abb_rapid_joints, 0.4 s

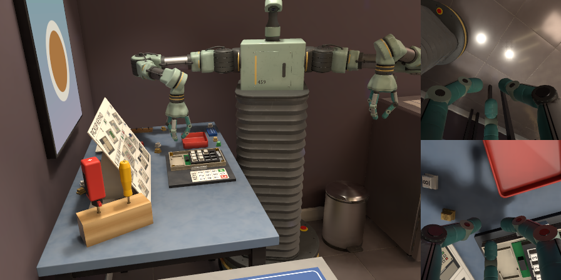R joints 89 84 -97 137 -131 105 142, 300 -389 936, 0 -5 -100, 53 85 -5, 31, tips 0 -23 146, 20 12 146, -20 12 147. L joints 81 78 -63 127 -130 134 81, 342 382 1049, 0 0 -100, 17 99 0, 25, tips 0 20 147, 18 -10 147, -18 -10 147. Torso joints 384. Base. Camera 1679 -31 1446, -92 -15 -35, -14 99 -4
T_ROB_R: MoveAbsJ [89.2,84.3,-97.3,136.7,-131.2,105.2,141.8], vmax, fine, tool0;
T_ROB_R: g_MoveTo 30.6;
T_ROB_R: Set_thumb [0.0,-23.1,146.5];
T_ROB_R: Set_index [20.0,11.7,146.3];
T_ROB_R: Set_middle [-20.4,11.8,146.5];
T_ROB_L: MoveAbsJ [81.0,77.7,-62.7,126.7,-129.8,133.9,80.6], vmax, fine, tool0;
T_ROB_L: g_MoveTo 25.1;
T_ROB_L: Set_thumb [0.0,20.4,147.0];
T_ROB_L: Set_index [18.1,-10.4,146.7];
T_ROB_L: Set_middle [-17.8,-9.9,146.7];
Set_torso [383.5];
Set_base [0.0,0.0,0.0];

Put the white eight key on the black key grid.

T_ROB_R: MoveAbsJ [87.2,99.8,-96.0,132.5,-133.8,106.4,133.7], vmax, fine, tool0;
T_ROB_R: g_MoveTo 30.5;
T_ROB_R: Set_thumb [0.0,-23.5,146.4];
T_ROB_R: Set_index [20.1,11.9,146.3];
T_ROB_R: Set_middle [-20.5,11.8,146.5];
T_ROB_L: MoveAbsJ [81.1,77.6,-62.8,126.6,-129.9,134.0,80.5], vmax, fine, tool0;
T_ROB_L: g_MoveTo 24.9;
T_ROB_L: Set_thumb [0.0,20.5,147.0];
T_ROB_L: Set_index [18.0,-10.4,146.8];
T_ROB_L: Set_middle [-17.1,-9.7,146.9];
